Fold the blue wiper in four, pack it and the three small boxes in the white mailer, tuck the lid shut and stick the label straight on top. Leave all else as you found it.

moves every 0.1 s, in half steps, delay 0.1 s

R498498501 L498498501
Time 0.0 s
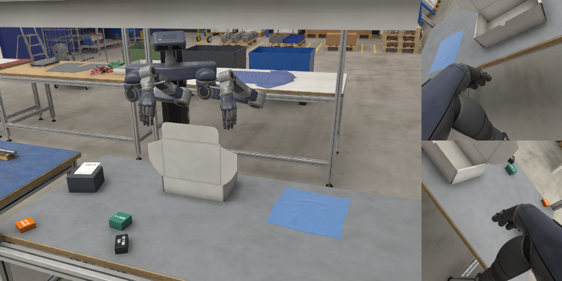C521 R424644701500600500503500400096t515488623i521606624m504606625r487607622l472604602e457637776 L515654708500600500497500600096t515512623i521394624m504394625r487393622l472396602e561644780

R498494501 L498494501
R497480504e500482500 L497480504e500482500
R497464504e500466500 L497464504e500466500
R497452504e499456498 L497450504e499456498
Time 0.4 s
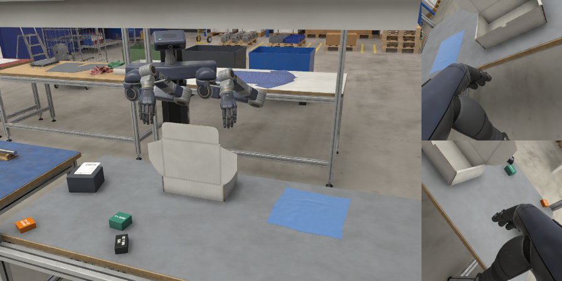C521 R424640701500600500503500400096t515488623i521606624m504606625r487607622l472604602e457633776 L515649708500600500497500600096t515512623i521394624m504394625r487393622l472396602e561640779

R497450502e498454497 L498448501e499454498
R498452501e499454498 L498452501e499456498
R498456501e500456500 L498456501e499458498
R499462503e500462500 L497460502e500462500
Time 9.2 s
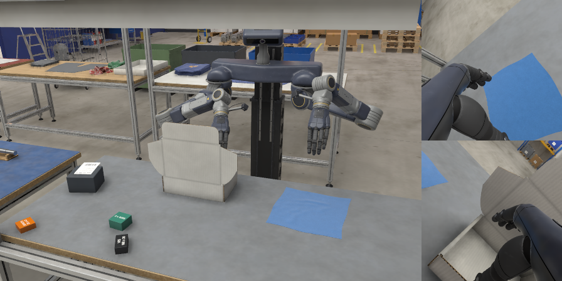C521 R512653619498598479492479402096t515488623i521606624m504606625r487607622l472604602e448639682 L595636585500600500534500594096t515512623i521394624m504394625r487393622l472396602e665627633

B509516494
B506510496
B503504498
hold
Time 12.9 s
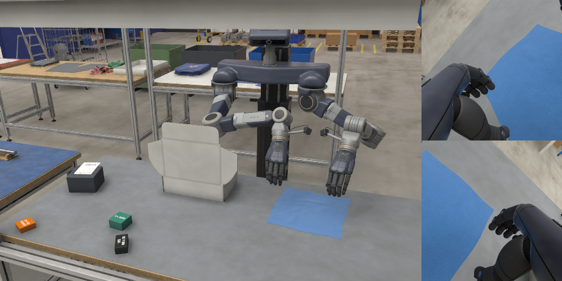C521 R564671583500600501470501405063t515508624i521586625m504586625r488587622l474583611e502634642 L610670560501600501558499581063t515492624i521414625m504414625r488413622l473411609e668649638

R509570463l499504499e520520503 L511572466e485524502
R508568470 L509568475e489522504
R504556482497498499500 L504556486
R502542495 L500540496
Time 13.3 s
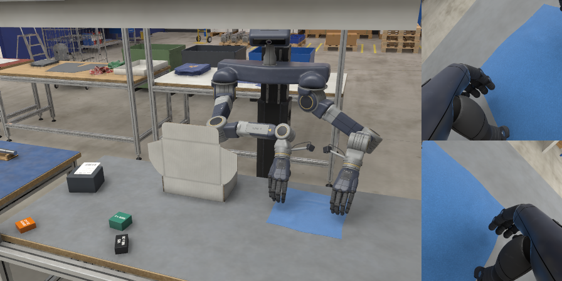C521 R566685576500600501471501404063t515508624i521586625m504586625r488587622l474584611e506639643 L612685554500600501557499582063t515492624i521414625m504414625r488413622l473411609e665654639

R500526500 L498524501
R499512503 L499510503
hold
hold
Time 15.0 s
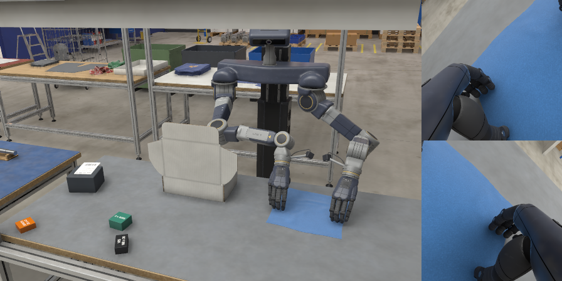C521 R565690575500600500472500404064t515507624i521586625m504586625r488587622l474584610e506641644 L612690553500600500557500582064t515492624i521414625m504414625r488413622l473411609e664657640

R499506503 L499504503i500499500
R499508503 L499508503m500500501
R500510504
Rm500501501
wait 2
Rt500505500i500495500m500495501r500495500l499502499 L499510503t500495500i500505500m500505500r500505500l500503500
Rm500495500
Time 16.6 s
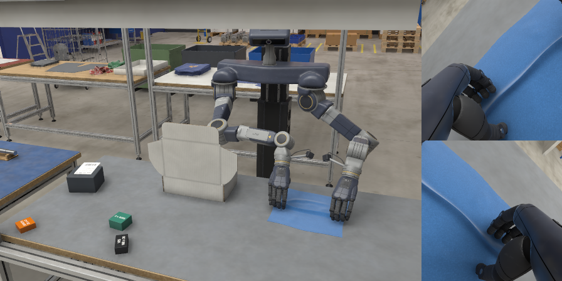C521 R566690575500600500472500404047t515513624i521575625m504576625r488573622l473590609e506642644 L612690553500600500557500582048t515486624i521422625m504424625r488427622l472422609e664657640

R497512504t500505500i500495500m500496500r500495500 Lt500495500m500504500r500505500l500504500
Rt500505500i500495500m500496500r500495500 Lt500495500i500505500m500504500r500505500l500504500
Rt500505500i500495500m500496500r500495500 Lt501495500m500504500r500505500l500504500
Ri500495500m500496500r500495500 Lt501495500i500504500m500504500r500505500l500505500
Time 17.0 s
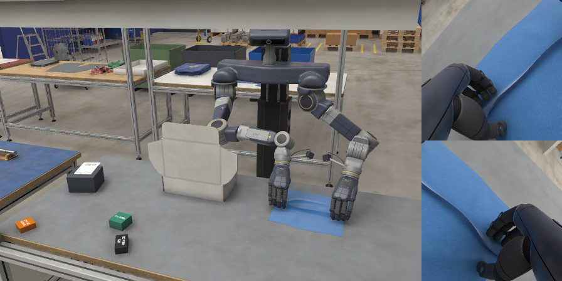C521 R566690575501600500472500404039t515517624i521571625m504571625r488567622l473590609e506642644 L612690553500600500557500582041t514483624i521426625m504429625r488433622l472427609e664657640

Rt500505500i500495500m500496500r500495500 Lt501495500i500505500m500504500r500505500l500505500
Ri500495500m500496501r500495500 Lt500495500m500504500r500505500l500505500
Rt501505500i500495500m500496501r500494500 Lt500494500i500504500m500504500r500505500l500506500
R497510504t501505500i500494500m500495500r500494500 L501510502t500494500i500504500m500504500r500505500l500506500
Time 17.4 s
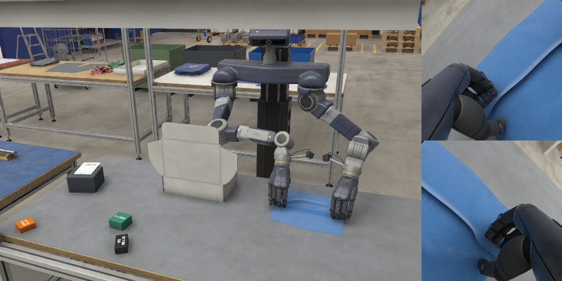C521 R566690575501600500472500404031t514520624i521566626m504566625r488561622l472590609e506642644 L612690554500600500557500582033t515479624i521429625m504434625r488440622l472433609e664657640

Rt500505500i500494500m500495500r500494500 Lt501494500i500504500m500504500r500505500l500506500
R497512504t500505500i499494500m500495500r500494500 Lt501494500i500505500m500504501r500505500l500506500
Rt500505500i499494500m500495500r500494500 Lt501493500i499505500m500504501r500505500l500506500
R497512504t500505500i500493500m500495500r500494500 L501510502t500493500i499505500m500505500r500505500l501506500
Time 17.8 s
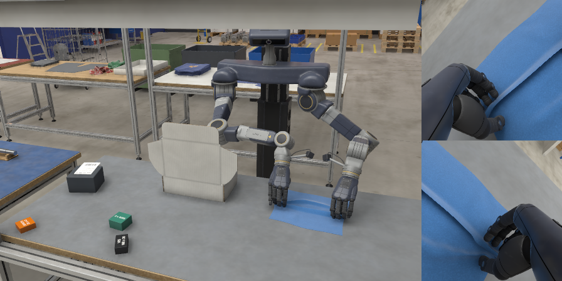C521 R566689575501600499472500404019t515525624i521560626m504559625r488553622l472590609e506642644 L612689554500600500557500582023t515475625i522433625m504439625r488446622l472441610e664657640

Rt500505500i500493499m500495500r500495499 Lt500493500i499505500m500505500r500506500l501506500
Rt500505500i500498499m500495500 Lt500493500i500506500m500505500l500506500
Rt500505500m500495500 Lt501492499i500506500m500505500l500505500
Rt500505500m500495500 Lt501491499i500506500m500505500
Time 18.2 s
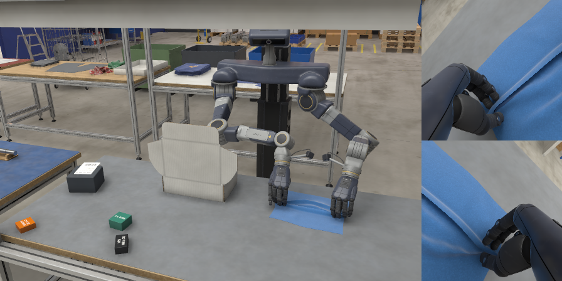C521 R566690576501600500472500404008t515531625i521554625m504553625r488547621l472590609e506642644 L612689554500600500557500582012t514469625i521439626m504445626r488452622l472449610e664657640

Rt500506500m500495500 L500510500t500491499i500506499m500506499
Rt500506500m500495500 Li500506500m500506500
Rt501505499i500499500m500499499 Li500506500m500503500
Rt501510497i500496499m500497498 Lt499499499i500506499m500500499
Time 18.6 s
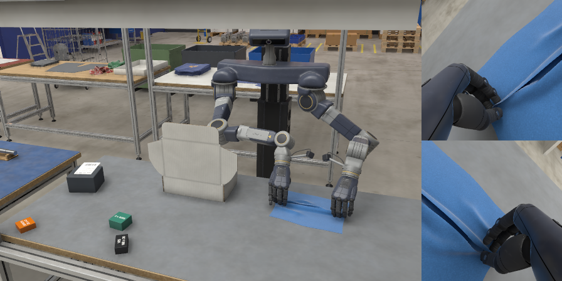C521 R566689575501600500472500404005t515533626i521555625m504550626r488547621l472590609e506642644 L611689554500600500557500582000t515463625i522446626m504451626r488453622l472451610e664657639

Rt501514495i499493498m500496497 Li500507498m500499499
Rt501514495m500495498 L504512503t500493498i499504499m500502499
Lt500488497i499505498m500504499
Lt501484495i498507497m500505498
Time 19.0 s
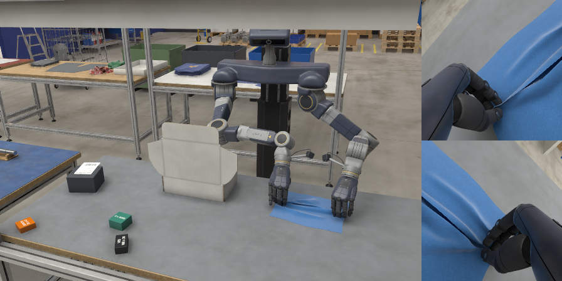C521 R566690575501600500472500404000t516536624i520552624m504550625r488547621l472590609e506642644 L611689554500600500557500582000t515464625i522448626m504450625r488453622l472451610e664657640

Li499507497
R495512503 L503510501
R495514503503502501500
hold
R495512503 L503510501503500498500
R495512503504500500500
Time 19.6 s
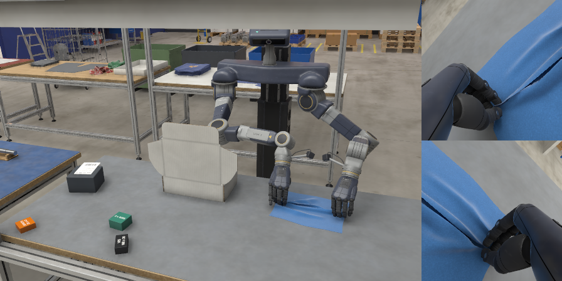C521 R566690575500600500472500404000t516536624i520552624m504549625r488547621l472590609e507641644 L611689554500600501557499582000t515463625i521448626m504450625r488453622l472451610e663657639

L503510501503500496500
hold
hold
R495502503 L503500501
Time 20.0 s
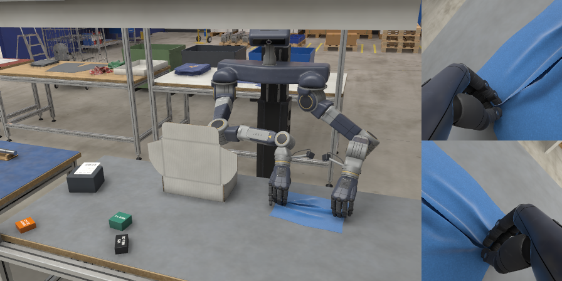C521 R566690575501600502472502404000t516536624i520552624m504549625r488547621l472590609e507641644 L611689554501600501557498582000t515463625i521448626m504450625r488453622l472451610e663656639

R495490503 L503490501
R495478503 L503476501
R495470503t500511497 L502466503
R497476504 L502474503
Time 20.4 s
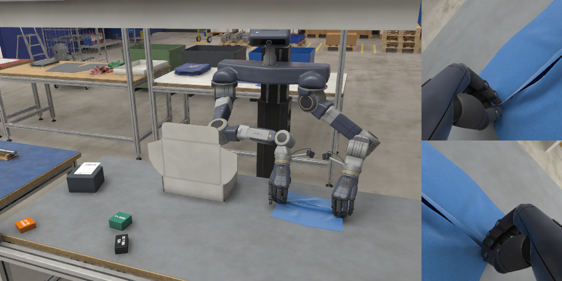C521 R566687575500600502472502404000t516537624i520552625m503549625r488547621l472590609e506640643 L612687553501600502557497582000t515462625i521448626m504450625r488453622l472451610e664655638

hold
hold
Ri500495498
hold
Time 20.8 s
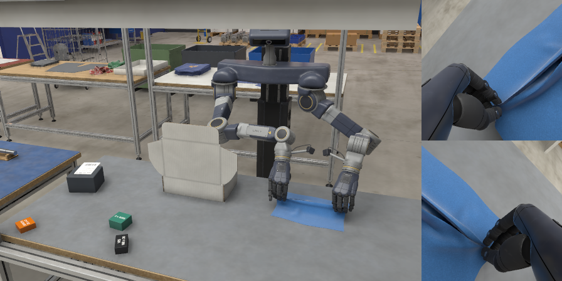C521 R566685575500600502472502404000t516538624i520553625m503549626r488547621l472590609e506639643 L612685553502600502557497582000t515462625i521448626m504450625r488453622l472451610e664654637

R497498502 L498496501
R492486490498500501500 L492484490498500501500
R487468477496500500500 L487468477497500502500
R480452465494500501500 L480452465493500504500
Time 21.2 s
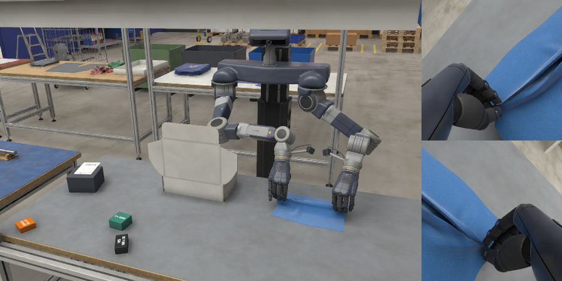C521 R565683574500600501472501404000t516538624i521553625m503549626r488547621l472590609e506638642 L611682552501600501557498582000t515462625i521448626m504450625r488453622l472451610e663652635

R475442455493500504500 L476442456491500505500e486464458
R474438450491500505500 L473436451490500503500
R474436450490500503500e510458490 L474436450492500502500
R475436452490500503500e511458491 L473438451493500504500
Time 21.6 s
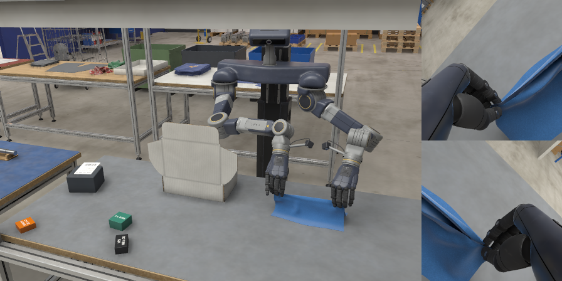C521 R560670563498600496472496404000t516538624i521553625m503549626r488547621l472590609e508630640 L606670541498600496557504582000t515462625i521448626m504450625r488453622l472451610e660644625

R475438452490500503500e516458491 L474438453491498505500
R477446455487500505500e517468493 L476444456485498506500
R483458466482500508500 L480460468482500508500
R499500498478500510500 L497502499480500509500
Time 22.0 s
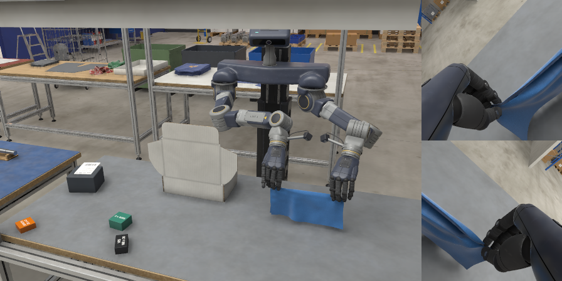C521 R554657551493599486472485405000t516538624i521553625m503549626r488547621l472590609e510623639 L600657529493599486556515581000t515462625i521448626m504450625r488453622l472451610e655639619

R513542532476500511500 L513544532478500510500
R521558550478500510500 L523558549478500510500
R525554557482500508500 L524554555481500511500e523582586
R525552557483500507500 L523550558483500510500e513576589
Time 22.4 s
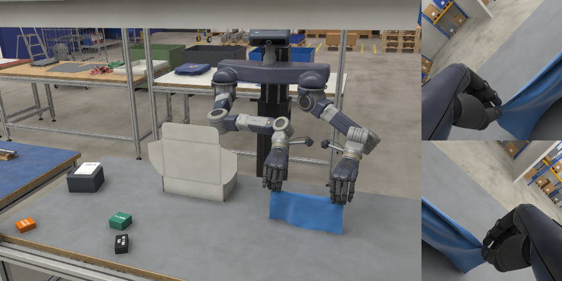C521 R558666557487595472474469409000t516538624i521553625m503549626r488547621l472591609e505631641 L603666536487595472555530578000t515462625i521448626m504450625r488453622l472451610e661656635

R525550557483500510500 L524548560482502508500e502574593
R526550559483500510500 L526548559483502507500e491572594
R529550560483500507500 L525550557484500509500e478568597
R526550559483500507500 L525550557484500509500
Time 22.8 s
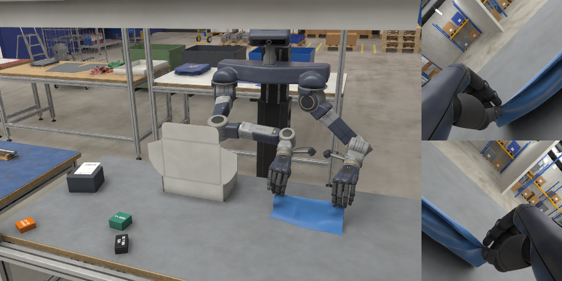C521 R563677569481589459476456414000t516538624i521553625m503549626r488547621l472591609e506639643 L609677548481590460553544573000t515462625i521448626m504450625r488453622l472451610e659672656

R524548555484500509500 L525546557483500507500
R519540547488500507500e524520505 L520538548487500505500
R515528535491500505500e521514504 L514528533491502505500e452534550
R508514518495502503500 L508516518495502503500e469518522
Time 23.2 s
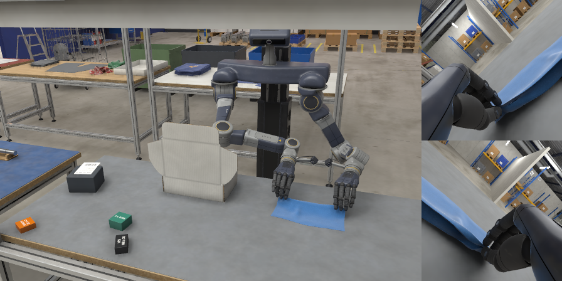C521 R568686579476583450479445419000t516538624i521553625m503549626r488547621l472591609e511645645 L613686558476583450550555567000t515462625i521448626m504450625r488453622l472451610e648683674

R501506506
R498500501500500500500 L499500503502500499500
R499498503
hold
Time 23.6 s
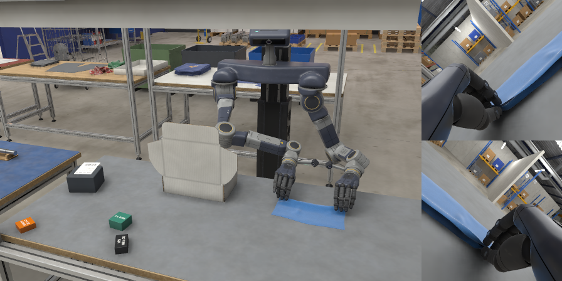C521 R569688581475582449479444420000t516538624i521553625m503549626r488547621l472591609e511645645 L614687559475582449549556567000t515461624i521448626m504450625r488453622l472451610e647683675

hold
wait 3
R500500504 L500498504
R501500506t499504499i500501500m500501500r499505502l500499500 L501498506t500493498i499501499m500499500r499495501l498495501e485508502
R502498508t499488501i500516502m500513501r498518503 L502498508t500511500i500485501m500487501r498479502l496482503e478512501
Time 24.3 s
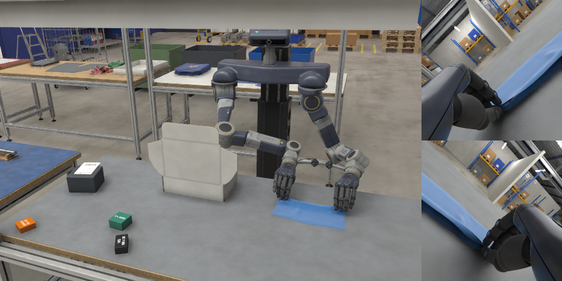C521 R569688581475582449479444420000t516538624i521553625m503549626r488547621l472590609e511645645 L614687560476583449549556567000t515461624i521448626m504450625r488452622l472451610e645684675

R503496510502500499500t499473501i500525501m500532501r499535501 L501496511502500499500t500527501i500472501m500469502r499468502l500468501e484508500
R505492513515500494500t499470500i500527500m501535500r500528500 L503492514512500493500t500531500i500470500m501466500r501472499l501471499e507496487
R505490518527500487500t500476499i500519499m501522498r500520498l501499500 L506488515527500487500t500523499i500480498m501478498e528484468
R506490519532500484500t500480499r501509498 L509490516532500484500t500520499i500491499r501491498l502490498
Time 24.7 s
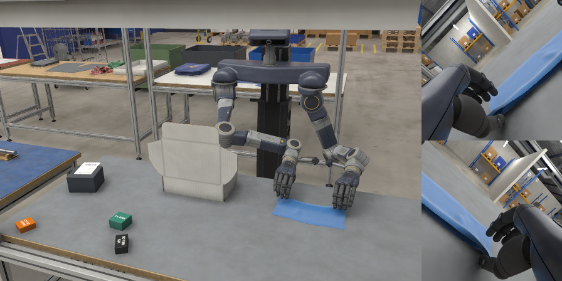C521 R570686583478586455477450416048t515518624i521580626m504582627r487580623l472589609e510644645 L615686562478586454551550570048t515482625i521419626m504418627r487420623l471418611e646684672

R504486516532500484500t500485499 L509486516534500483500t500515498r500494499
R502470512532500484500t500493500 L507468512532500484500t500509499
R496454509531498485500t500502501 L505452504531502485500t500498500
R489446501528490489500t500505501e473470492 L501444490526510485500t500494501
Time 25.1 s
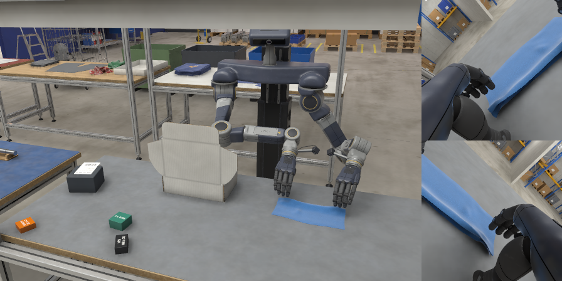C521 R572682587489597478473475407070t515501624i521586625m504586625r487587622l473589609e507642644 L617682565489597478556524579071t515499623i521413626m504414625r487413622l472411609e659673659

R485446494523480492500t500505500e465468494 L495444475522520486500
R483456491517470493500t500503500e461478499 L490456466515528489500
R484468488511466496500e461488504 L487468464508534493500
R486474487508466498500e463490504 L487476464504536495500
